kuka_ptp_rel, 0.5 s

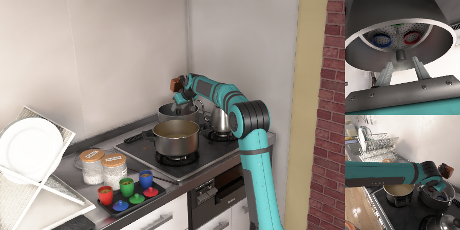R joints 47 16 81 19 42 -27, 718 -624 1005, 60 -32 -73, 48 88 0, 50. Camera -153 1051 1711, 44 -82 -37, -89 -46 -5

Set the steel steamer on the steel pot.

PTP_REL {A1 -0.04, A2 0.03, A3 1.55, A4 0.56, A5 -1.51, A6 -0.74}
GRIP(50.3)
